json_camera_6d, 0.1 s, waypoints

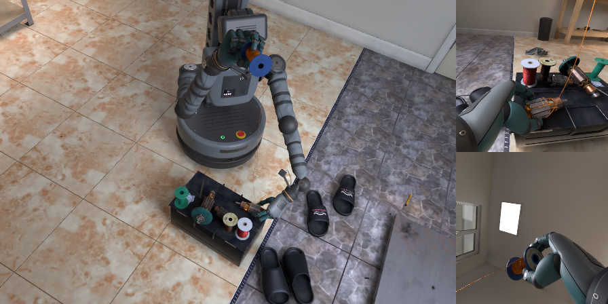R 63 -244 973, 25 50 -83, 43 -82 -37, 27, tips 16 24 123, 24 70 125, 7 63 125, -10 43 55, -22 42 50. L 121 244 1625, -70 26 66, 34 -69 64, 34, tips 16 -21 125, 24 -71 126, 6 -68 126, -10 -43 56, -22 -42 51. Camera 1595, 11 -62 -78
{"right": {"position": [0.063, -0.244, 0.973], "rotation": [0.867, 0.262, 0.424, 0.429, -0.825, -0.368], "gripper": 0.027, "thumb": [0.016, 0.024, 0.123], "index": [0.024, 0.070, 0.125], "middle": [0.007, 0.063, 0.125], "ring": [-0.010, 0.043, 0.055], "little": [-0.022, 0.042, 0.050]}, "left": {"position": [0.121, 0.244, 1.625], "rotation": [-0.625, -0.675, -0.394, 0.342, -0.689, 0.639], "gripper": 0.034, "thumb": [0.016, -0.021, 0.125], "index": [0.024, -0.071, 0.126], "middle": [0.006, -0.068, 0.126], "ring": [-0.010, -0.043, 0.056], "little": [-0.022, -0.042, 0.051]}}

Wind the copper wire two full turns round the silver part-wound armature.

{"right": {"position": [0.064, -0.244, 0.973], "rotation": [0.871, 0.255, 0.420, 0.423, -0.824, -0.378], "gripper": 0.013, "thumb": [0.018, 0.050, 0.116], "index": [0.022, 0.055, 0.122], "middle": [0.006, 0.052, 0.120], "ring": [-0.010, 0.043, 0.055], "little": [-0.022, 0.042, 0.050]}, "left": {"position": [0.121, 0.244, 1.627], "rotation": [-0.630, -0.672, -0.390, 0.340, -0.690, 0.639], "gripper": 0.019, "thumb": [0.018, -0.057, 0.112], "index": [0.022, -0.051, 0.120], "middle": [0.006, -0.051, 0.119], "ring": [-0.011, -0.043, 0.056], "little": [-0.021, -0.041, 0.052]}}
